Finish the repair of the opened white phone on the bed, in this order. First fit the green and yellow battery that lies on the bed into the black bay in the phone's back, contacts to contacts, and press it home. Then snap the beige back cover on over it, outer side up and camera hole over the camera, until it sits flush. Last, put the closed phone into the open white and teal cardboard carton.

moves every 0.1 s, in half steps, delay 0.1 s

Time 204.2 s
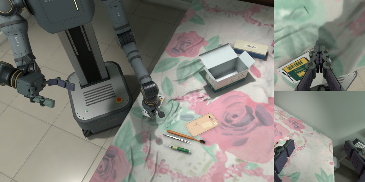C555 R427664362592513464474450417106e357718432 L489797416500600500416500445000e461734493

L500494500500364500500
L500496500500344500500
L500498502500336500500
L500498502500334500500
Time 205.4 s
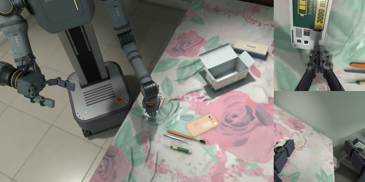C555 R427664362592513464474450417106e357718432 L489796416500600500598500482000e461734492

L498498502500332500500
L498498502500332500500
L498498502500332500500
L500498502500332500500
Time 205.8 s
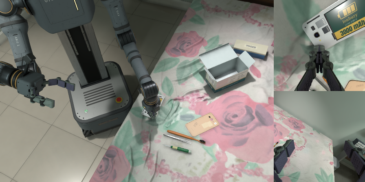C555 R427664362592513464474450417106e357718432 L489796416500600500575500566000e461734492

L500498502498332500500
L500498502498334500500
L500498502498334500500
L500498500498334502500
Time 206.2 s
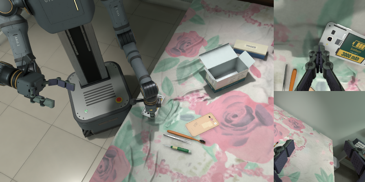C555 R427664362592513464474450417106e357718432 L489797416500600500495500600000e461734492

L500498500500332502500
L500498500500332502500
L500498502500332500500
L500498502500340500500
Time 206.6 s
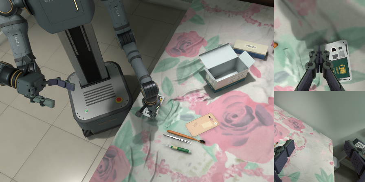C555 R427664362592513464474450417106e357718432 L489797416500600500419500559000e461734492

L500504502500382500500
L498508502500440500500
L500508502500520500500
L500504500500588500500
